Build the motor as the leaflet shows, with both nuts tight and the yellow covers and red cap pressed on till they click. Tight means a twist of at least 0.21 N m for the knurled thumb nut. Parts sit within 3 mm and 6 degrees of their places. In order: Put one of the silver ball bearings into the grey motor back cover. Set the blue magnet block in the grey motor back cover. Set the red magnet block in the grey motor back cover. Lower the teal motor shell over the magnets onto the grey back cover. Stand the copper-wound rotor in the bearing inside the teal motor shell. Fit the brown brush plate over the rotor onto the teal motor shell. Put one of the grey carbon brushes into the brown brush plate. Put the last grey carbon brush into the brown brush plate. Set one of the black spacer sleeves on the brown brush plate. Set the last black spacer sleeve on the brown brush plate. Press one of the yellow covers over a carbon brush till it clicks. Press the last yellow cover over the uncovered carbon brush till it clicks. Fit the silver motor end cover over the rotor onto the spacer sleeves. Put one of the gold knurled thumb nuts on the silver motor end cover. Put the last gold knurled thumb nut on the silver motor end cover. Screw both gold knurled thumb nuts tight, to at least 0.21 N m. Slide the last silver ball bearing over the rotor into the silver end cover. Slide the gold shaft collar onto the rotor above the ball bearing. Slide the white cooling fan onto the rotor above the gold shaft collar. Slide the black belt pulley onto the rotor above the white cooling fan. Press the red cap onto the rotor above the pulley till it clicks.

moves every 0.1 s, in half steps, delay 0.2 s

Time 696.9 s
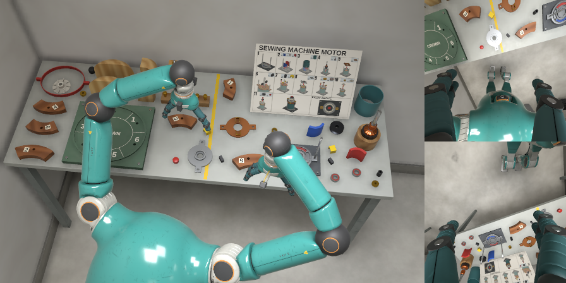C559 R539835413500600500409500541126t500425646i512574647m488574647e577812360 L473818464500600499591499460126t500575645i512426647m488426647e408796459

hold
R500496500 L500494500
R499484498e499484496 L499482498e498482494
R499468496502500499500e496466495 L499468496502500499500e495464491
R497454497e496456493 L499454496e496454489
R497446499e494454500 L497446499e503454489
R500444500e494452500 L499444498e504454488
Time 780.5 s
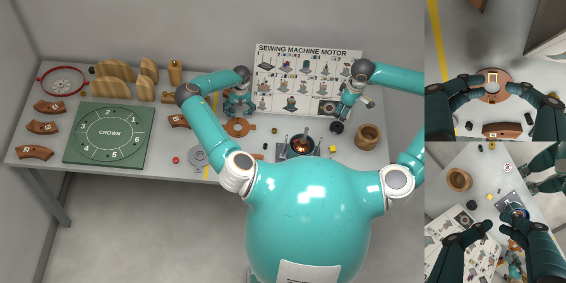C559 R617846490498600500435498424019t500482645i512518646m488517646e685795459 L520909532500600491600500501030t500524630i512477630m488477630e474820487

R578484518502504498500t500499500
R558490514502504498500
R537494508e512496481
R519496504e505494489
R504498502500500498500e498492498
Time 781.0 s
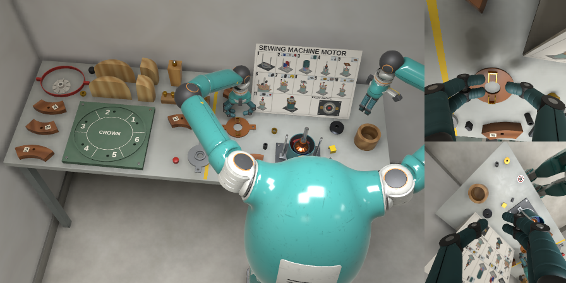C559 R635843493499600500432499427025t500479646i512520647m488520647e694796449 L520909532500600491600500501030t500524630i512477630m488477630e474820487

Re496496502
hold
R500500500
hold
L496508496
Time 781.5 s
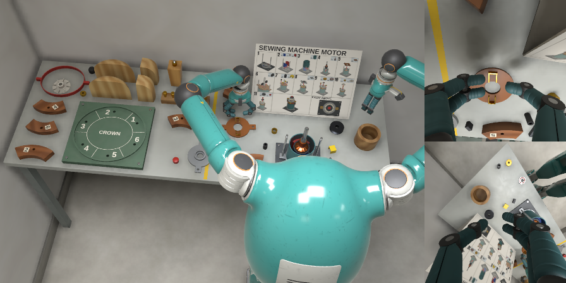C559 R636842494500600500432500427025t500478646i512520647m488520647e694795448 L520909532500600491600500501030t500524630i512477630m488477630e474820487

L491516493
L491526493
L498530496
L500530498
L500522500
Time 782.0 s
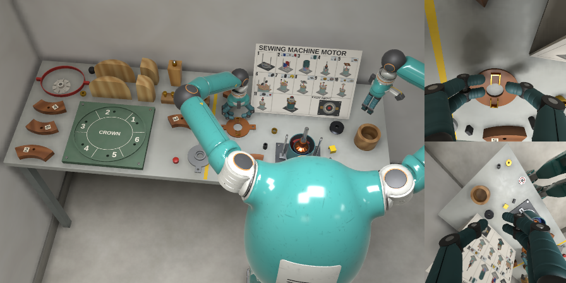C559 R636842494500600500432500427025t500478646i512520647m488520647e694795448 L518913530500600491600500501030t500524630i512477630m488477630e473821487

L500512500500500500500
hold
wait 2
Lt500496500i500504501m500504501
hold
Lt500496500i500505500m500505500
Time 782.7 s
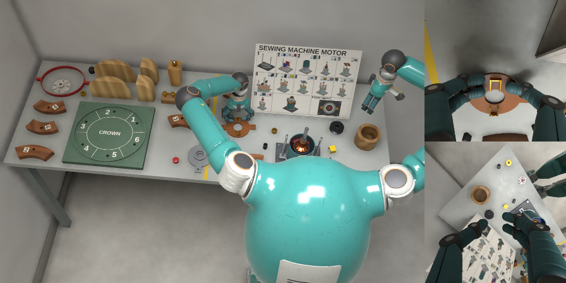C559 R636842494500600500432500427025t500478646i512520647m488520647e694795448 L518917530500600491600500501030t500524630i512477630m488477630e474824487

Lt500497500i500505500m500505500
Lt500497500i500505500m500505500
Lt500497500i500505500m500505500
Lt500497500i500505500m500505500
Lt500501500i500501500m500505500
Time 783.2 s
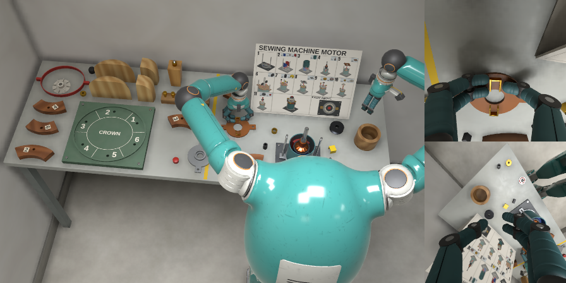C559 R636842494500600500432500427025t500478646i512520647m488520647e694795448 L518917530500600491600500501019t500519630i512483631m488483631e474824487

L500502500t500497497i500503498m500503498
L500504500t500489493i500509495m500508495
Lt500482488i500514491m500513491
L500504500t500482488i500514491m500514491
Lt500481488i500516491m500516491
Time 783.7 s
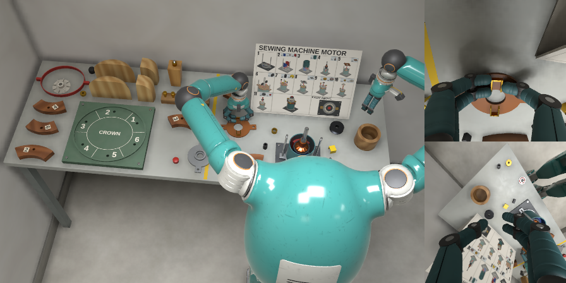C559 R636842494500600500432500427025t500478646i512520647m488520647e694795448 L518917530500600491600500501014t500518629i512487630m488487630e474824487

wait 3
L500494500
L500488500
L500480500
L498474500
L500464500
L502452498
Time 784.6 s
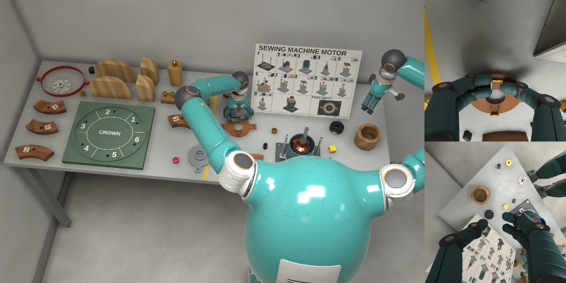C559 R636842494500600500432500427025t500478646i512520647m488520647e694795448 L518914530500600491600500501013t500517629i512487630m488487631e473822487

L510432495
L519416488498502500500
L534408478
L543412471
L553418466500502500500e512454501
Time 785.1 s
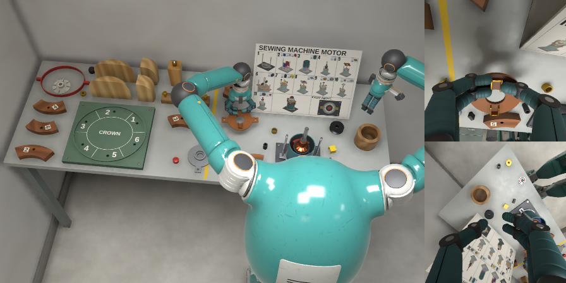C559 R636842494500600500432500427025t500478646i512520647m488520647e694795448 L521897528500600490600500500013t500517629i512487630m488487631e471813485

L558422462500504500500
L564428459498504500500
L568432459498504500500
L570436457500504500500
L570442455500504500500
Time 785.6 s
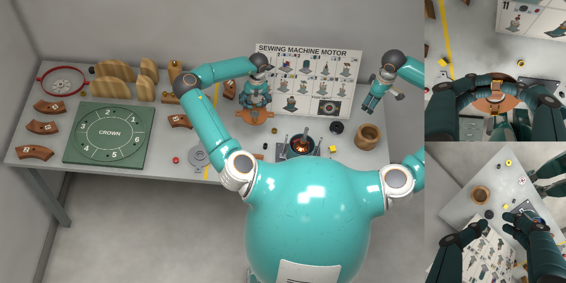C559 R636842494500600500432500427025t500478646i512520647m488520647e694795448 L535877519500600491600500498013t500517629i512487630m488487631e474804486

L575444452500504500500
L577448452498504500500e554468513
L579452452498504500500e562466512
L579458450500504500500e561468510
L579466450500504500500e565476509
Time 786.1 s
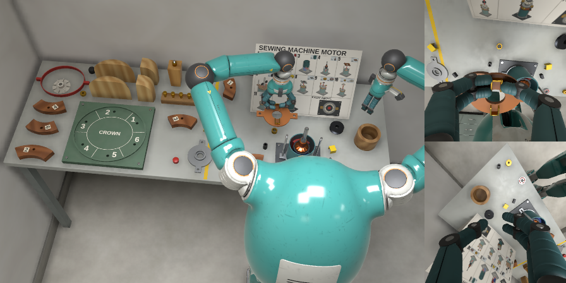C559 R636842494500600500432500427025t500478646i512520647m488520647e694795448 L555861507499600491600500494013t500517629i512487630m488487631e486795489

L577476452e567482509
L564498459500502498500e557492508
L545524471498502498500
L525546485
L508562495
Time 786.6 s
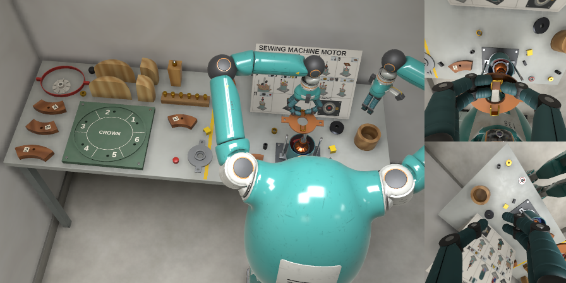C559 R636843494500600500432500427025t500478646i512520647m488520647e694795448 L576854494499600491600501491013t500517629i512487630m488487631e503789491

L502562498
L500548500
L500532500
L500520500i500515491m500516489
L500510500
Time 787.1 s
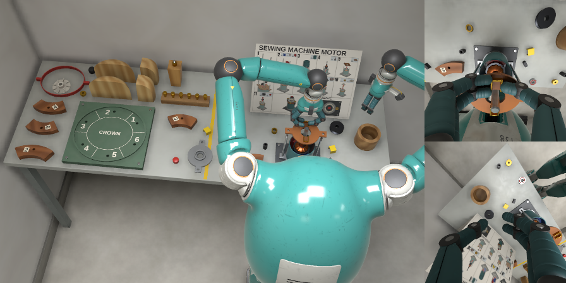C559 R636842494500600500432500427025t500478646i512520647m488520647e694795448 L580869492499600491600500491013t500517629i512487630m488487631e507797494

hold
hold
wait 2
L498500500500500498500
L498502498498500496500
L498506498498500496500
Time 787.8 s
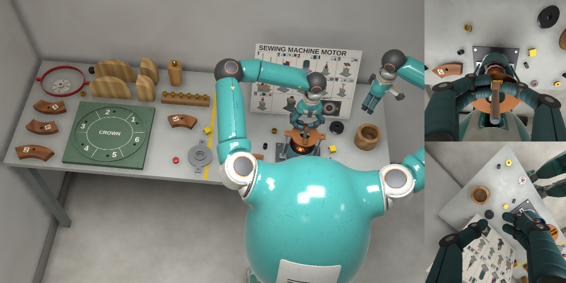C559 R636842494500600500432500427025t500478646i512520647m488520647e694795448 L580871492499600491600500490013t500517629i512487630m488487631e508798495

L500508500
L500508500
L500508500
L500508498
L500508498
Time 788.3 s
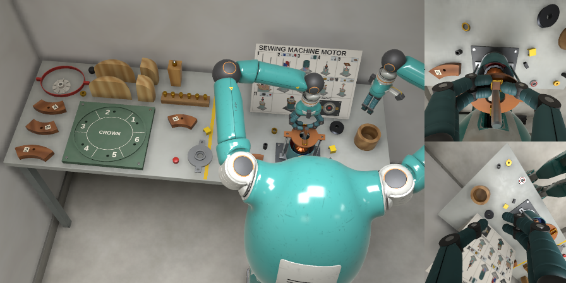C559 R636842494500600500432500427025t500478646i512520647m488520647e694795448 L579873492501599490600498491013t500517629i512487630m488487631e506800495

L500506500
hold
hold
L500500500
hold
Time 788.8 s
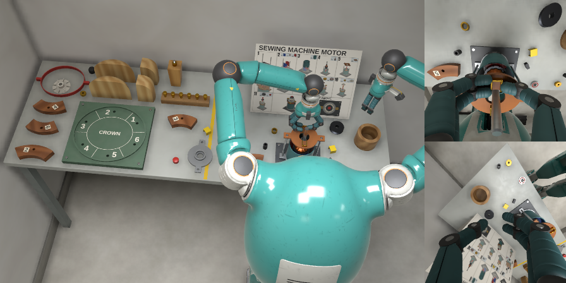C559 R636842494500600500432500427025t500478646i512520647m488520647e694795448 L579874492501599490600498491013t500517629i512487630m488487631e506800495

L500506500
L500516500
L500524500
L500528500
L500530500e504512502
L500532500e504512502
